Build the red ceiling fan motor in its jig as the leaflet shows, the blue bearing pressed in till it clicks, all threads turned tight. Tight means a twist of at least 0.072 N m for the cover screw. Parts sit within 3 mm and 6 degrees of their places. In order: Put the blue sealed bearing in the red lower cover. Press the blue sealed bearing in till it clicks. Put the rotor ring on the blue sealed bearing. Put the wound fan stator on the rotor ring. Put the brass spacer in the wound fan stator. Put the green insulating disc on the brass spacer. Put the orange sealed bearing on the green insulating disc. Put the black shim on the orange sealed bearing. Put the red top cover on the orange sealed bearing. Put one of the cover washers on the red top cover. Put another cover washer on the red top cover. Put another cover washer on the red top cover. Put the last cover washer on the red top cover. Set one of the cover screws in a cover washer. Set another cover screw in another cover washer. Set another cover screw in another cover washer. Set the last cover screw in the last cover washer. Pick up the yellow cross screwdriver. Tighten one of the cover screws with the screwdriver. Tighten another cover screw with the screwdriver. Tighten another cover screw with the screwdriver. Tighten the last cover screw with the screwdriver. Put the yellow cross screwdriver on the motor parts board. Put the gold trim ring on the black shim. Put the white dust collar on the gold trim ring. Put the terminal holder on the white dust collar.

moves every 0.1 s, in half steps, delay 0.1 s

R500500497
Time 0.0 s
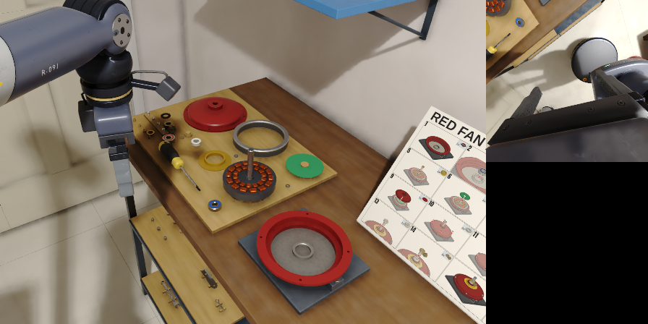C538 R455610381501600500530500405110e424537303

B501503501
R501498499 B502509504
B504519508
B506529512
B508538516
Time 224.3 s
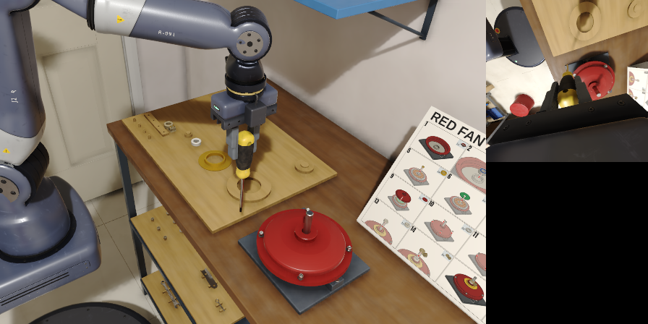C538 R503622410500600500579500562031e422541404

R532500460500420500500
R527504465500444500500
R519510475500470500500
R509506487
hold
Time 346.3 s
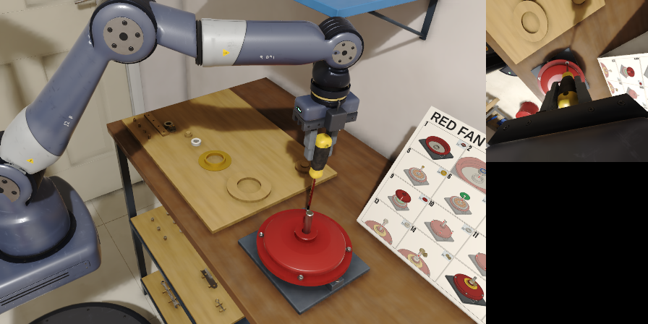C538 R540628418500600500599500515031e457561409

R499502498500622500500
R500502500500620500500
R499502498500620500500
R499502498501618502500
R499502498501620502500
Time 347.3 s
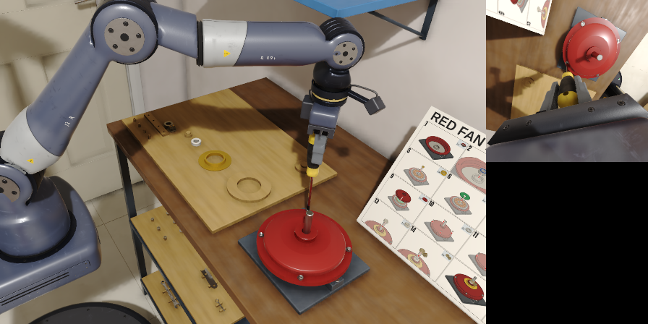C538 R541628417500600500449500414031e457561408

R497502499500618500500
R497500499500618500500
R497500499501620502500
R497500499500620500500
R497500499500612500500
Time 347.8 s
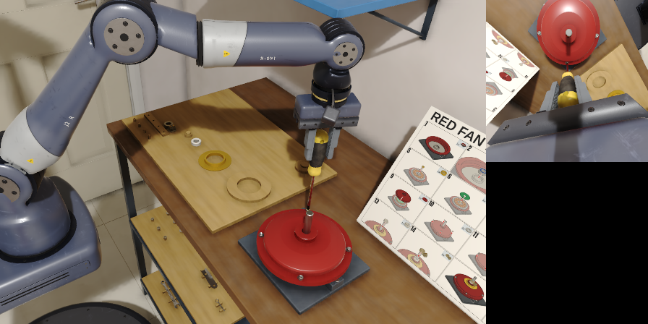C538 R540628417500600500400500497031e457561408

R497500499500570500500
R497500499500526500500
hold
hold
R498494501
R498488501500490500500
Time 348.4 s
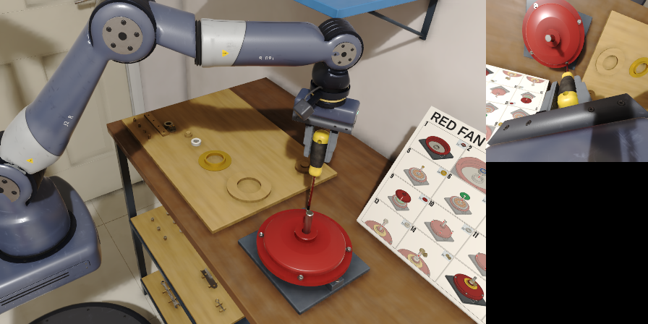C538 R540628417500600500408500539031e456561408

R498488501500450500500
R499492498500406500500
R499498498500386500500
R499498498502382499500
R500498500502382499500
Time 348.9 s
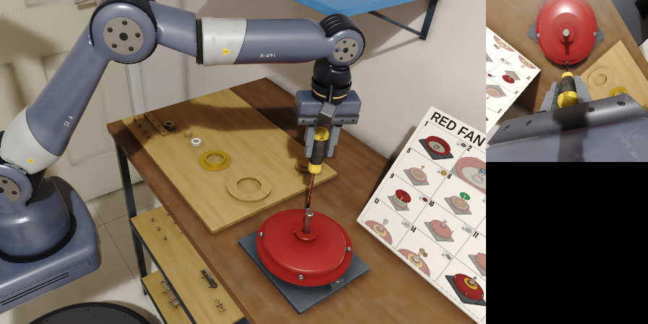C538 R540627417500600500405500470031e457561408

R500498500500382500500
R498498501500380500500
R497498499502380499500
R497498499502382499500
R498498501499382498500
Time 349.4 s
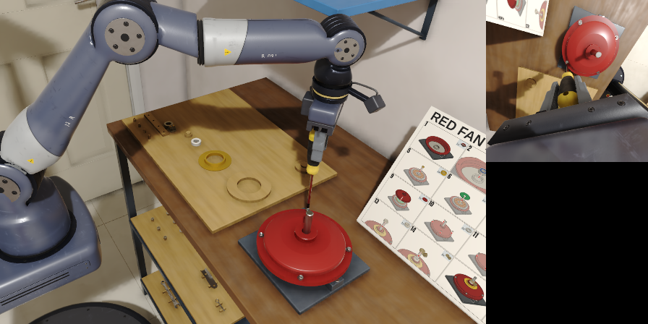C538 R541627418499600500475500403031e457561408

R498498501499380498500
R498498501500380500500
R497498499502382499500
R497498499502382499500
R497498499500380500500
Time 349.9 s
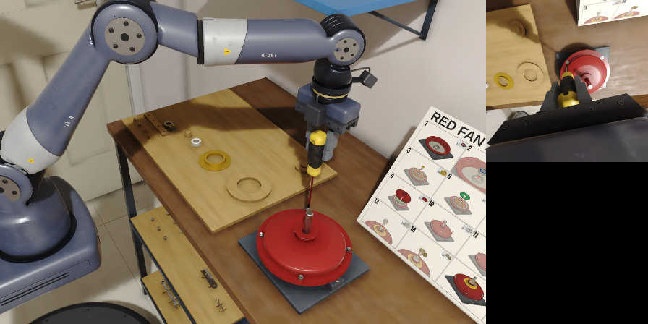C538 R540627418500600500583500444031e457561408

R497498499499380498500
R497498499501382497500
R497496499502380499500
R497498499500380500500
R497500499499380498500
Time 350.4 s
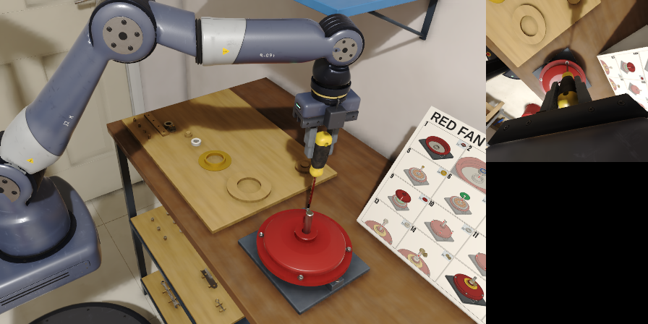C538 R540627418500600500591500540031e456561408

R497500499499380498500
R497500499500388500500
R497506499502432499500
R497512499502484499500
R497508499500546500500
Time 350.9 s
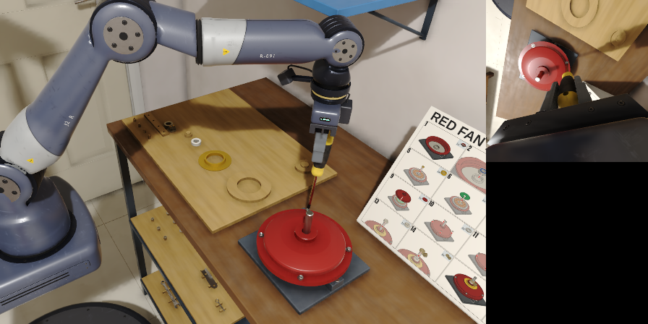C538 R540628418500600500519500598031e456561408

R498504501500594500500
R500504500500616500500
R500504500501620502500
R500504500501622502500
R500504500500622500500
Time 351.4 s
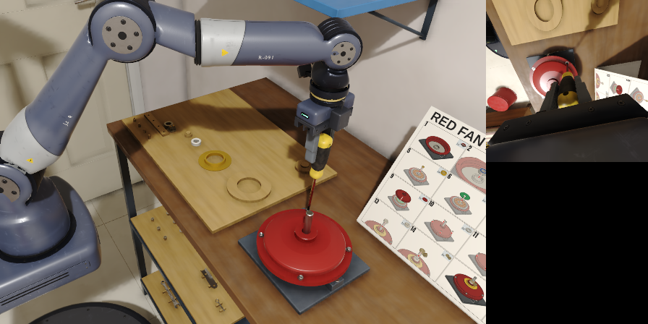C538 R540628418500600500582500557031e456561408

R500504500498620501500
R500504500501622502500
R499504498501622502500
R499504498500620500500
R499504498501620502500
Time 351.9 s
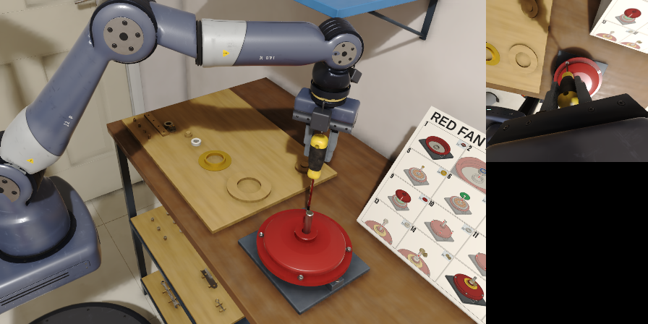C538 R540628418500600500586500450031e457561408

R499504498501620502500
R499504498499622503500
R497504499498622501500
R497504499500622500500
R496504497500622500500
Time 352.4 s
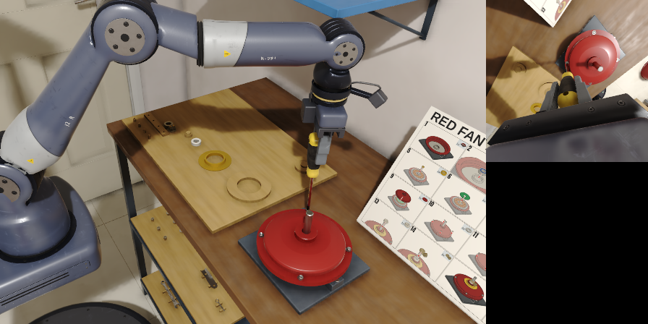C538 R541628418500600500493500400031e457561408

R499504498501622502500
R497502499501622502500
R497502499501622502500
R497502499500622500500
R497502499501622502500
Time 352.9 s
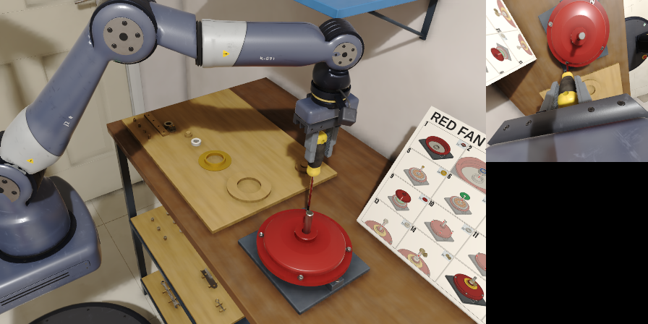C538 R540628417500600500407500463031e457561408

R498502501501612502500
R498502501500570500500
R498502501500526500500
R498502501500506500500
hold
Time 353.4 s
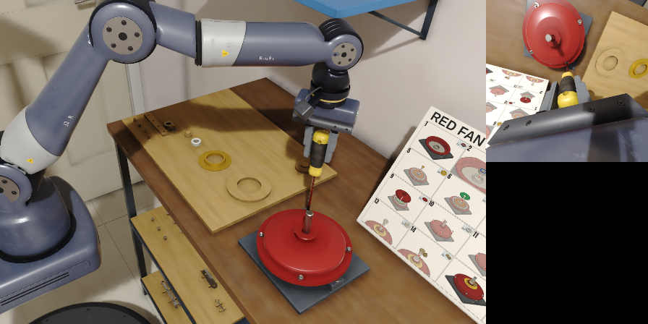C538 R540628417500600500407500538031e456561408

hold
R497494499
R497488499500492500500
R497488499500450500500
R500494500500406500500
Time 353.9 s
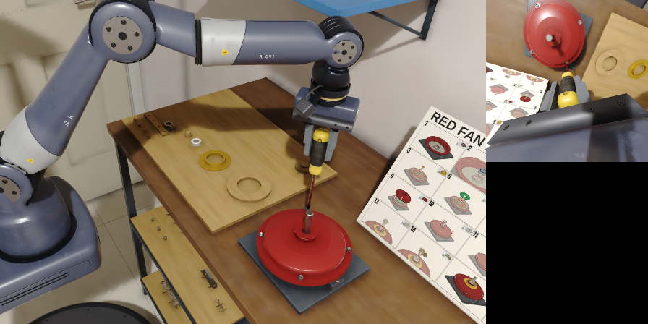C538 R540627417500600500405500531031e456561408

R500498500500386500500
R500498500502380499500
R497498499502380499500
R499498498500380500500
R499498498500382500500
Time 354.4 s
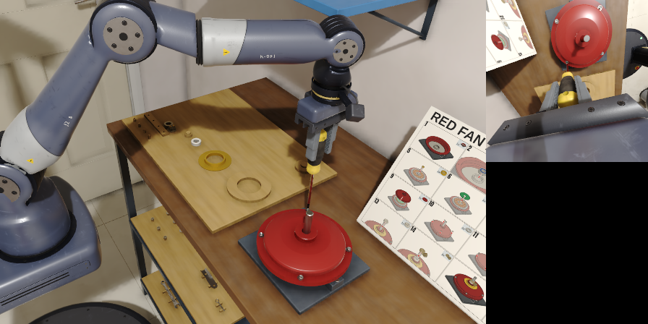C538 R540627417500600500427500432031e457561408

R498498501500380500500
R498498501502380499500
R498498501502382499500
R497498499501380497500
R497498499499380498500
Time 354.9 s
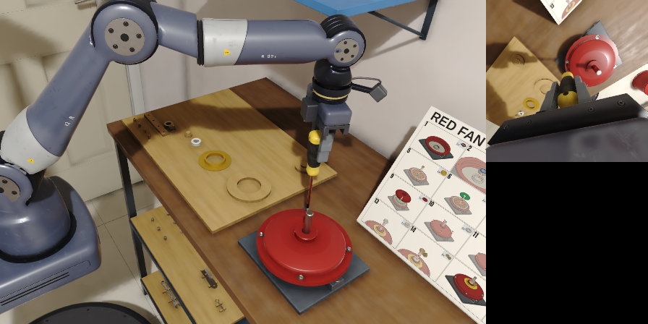C538 R541627418500600500529500404031e457561408

R497498499499380498500
R498498501500380500500
R498496501500382500500
R497498499500380500500
R497498499502380499500
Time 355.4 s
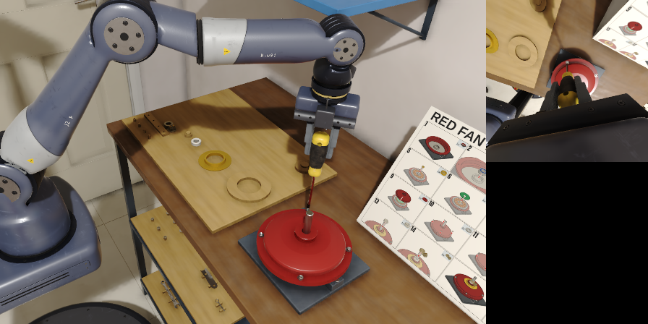C538 R540627418500600500599500486031e457561409

R497498499502382499500
R497498499501382497500
R497498499499380498500
R496500497499380498500
R497502499500390500500
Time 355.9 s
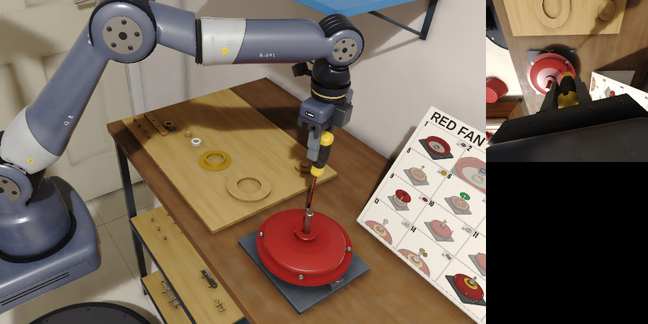C538 R540627418500600500547500588031e456561408

R497506499500430500500
R497512499500482500500
R497508499500546500500
R499506498500594500500
R500504500501616502500
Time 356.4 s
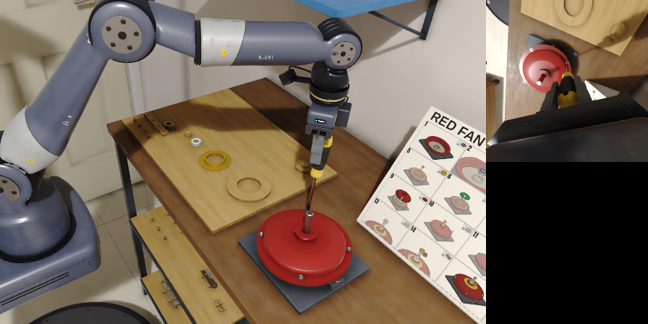C538 R540628418500600500541500591031e456561408

R500504500500622500500
R500504500500622500500
R500504500500620500500
R500504500501622502500
R499504498501622502500
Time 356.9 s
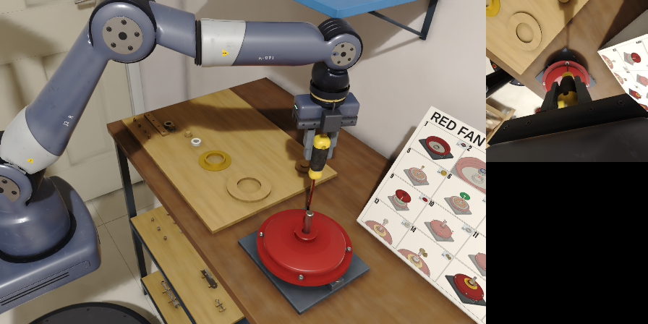C538 R540628418500600500600500492031e456561408

R499504498501622502500
R499504498499620503500
R499504498499622503500
R497504499498622501500
R497504499500622500500
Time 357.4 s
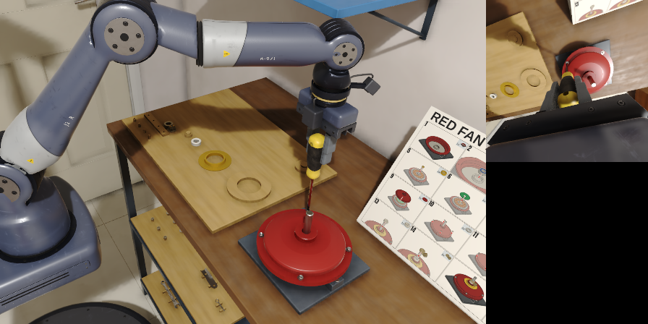C538 R541629418500600500546500411031e457561408

R499504498501620502500
R499504498501622502500
R497502499501622502500
R497502499500622500500
R497502499501622502500
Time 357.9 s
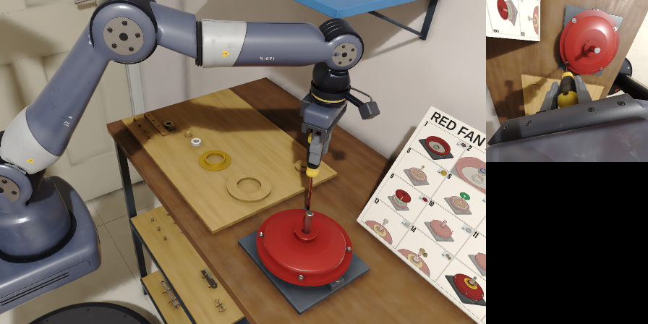C538 R540629417500600500440500420031e457561408

R497502499501620502500
R497502499501622502500
R497502499501622502500
R498502501501612502500
R498502501500570500500
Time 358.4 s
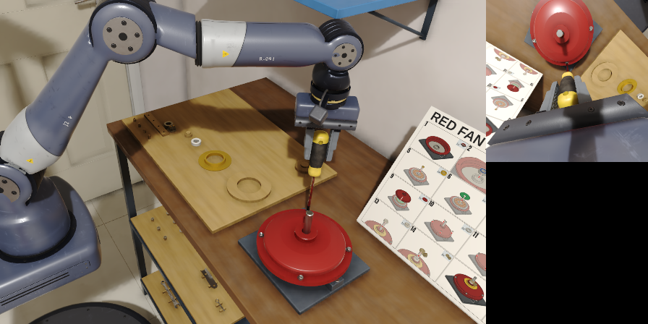C538 R540629417500600500404500527031e457561408

R498502501500526500500
R498502501500506500500
hold
hold
R497494499
R498488501500494500500
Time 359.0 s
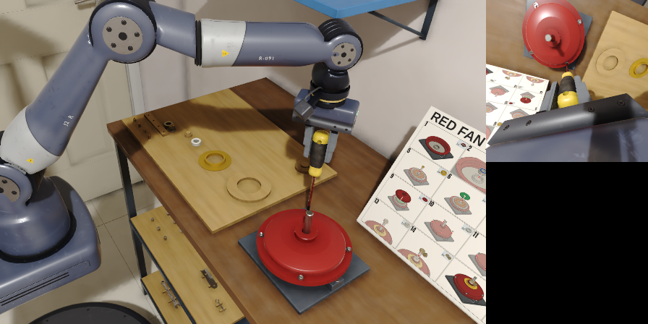C538 R540628417500600500408500538031e456561408

R500488500500452500500
R499494498500406500500
R497498499500386500500
R497498499502380499500
R500498500502380499500
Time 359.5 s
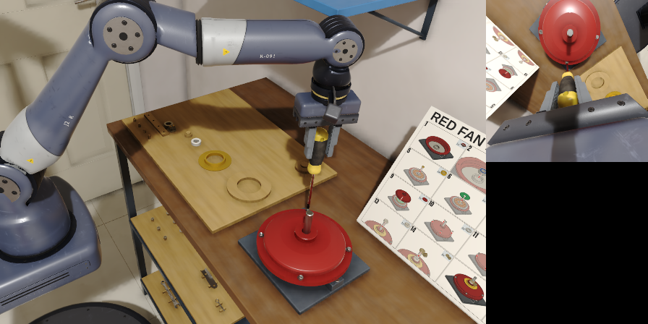C538 R540627418500600500405500470031e456561408

R499498498500382500500
R497498499500380500500
R498498501500380500500
R500498500502380499500
R498498501502380499500
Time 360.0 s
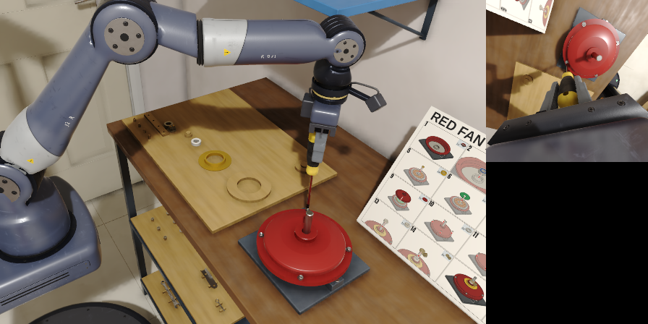C538 R540627418499600500486500401031e457561408

R497498499499382498500
R498498501499380498500
R498498501500380500500
R497498499502382499500
R497498499502382499500
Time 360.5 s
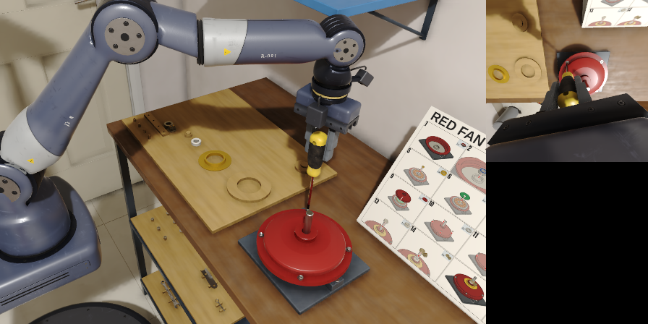C538 R540627418500600500583500445031e457561409

R497498499499382498500
R497498499499380498500
R497498499500380500500
R497498499502380499500
R497498499502380499500
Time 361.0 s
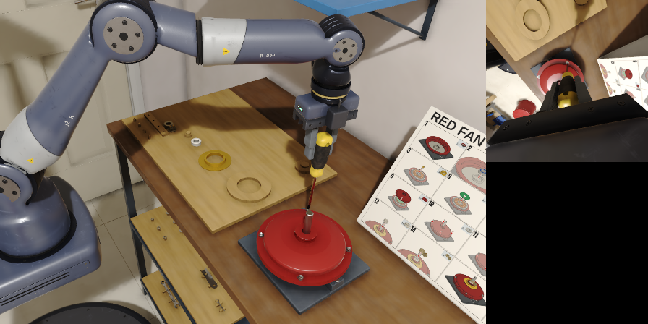C538 R540627418500600500580500560031e456561408

R496498497500382500500
R497502499499388498500
R497508499501430497500
R497510499500482500500
R499506498500546500500
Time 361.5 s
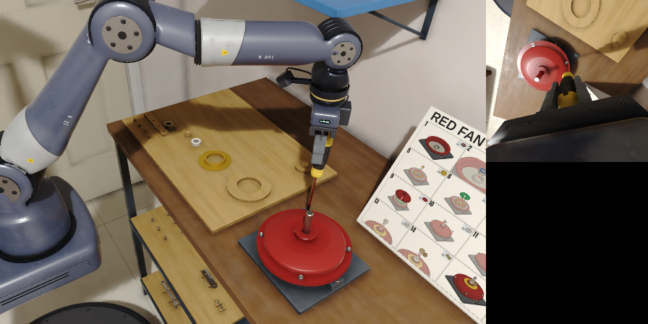C538 R540628418500600500518500598031e456561408

R500506500500594500500
R500504500500616500500
R500504500500620500500
R500504500500620500500
R500504500501622502500
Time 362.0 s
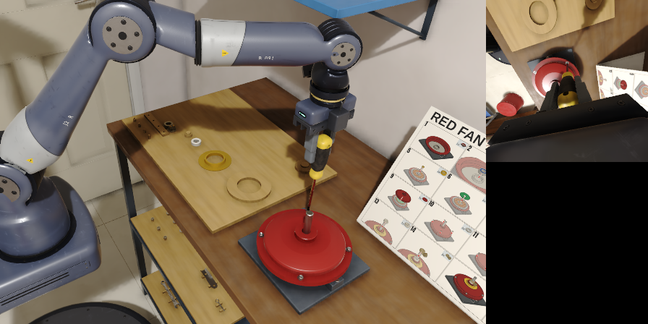C538 R540629418501600500593500537031e456561408

R500504500501622502500
R499504498500620500500
R499504498498622501500
R499504498499620503500
R499504498501620502500
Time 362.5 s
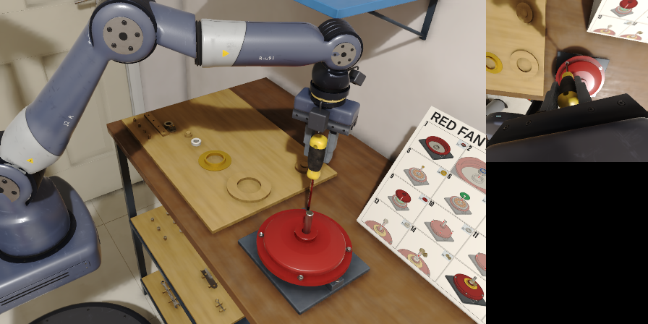C538 R540629418500600500581500441031e457561408

R497504499500622500500
R497504499499622503500
R499504498501622502500
R497504499501622502500
R497504499501620502500
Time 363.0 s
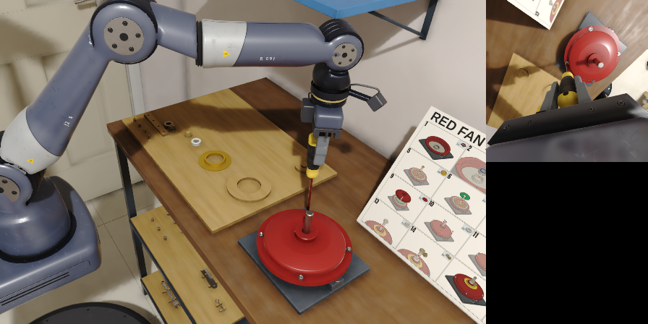C538 R540629417500600500481500402031e457561408

R497502499501620502500
R497502499501622502500
R497502499501622502500
R498502501501620502500
R498502501498620501500
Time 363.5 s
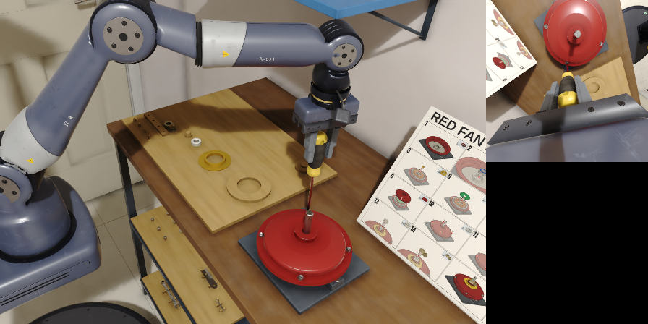C538 R540629417500600500401500485031e457561408

R496502502498614501500
R497502499500572500500
R497502499502528499500
hold
hold
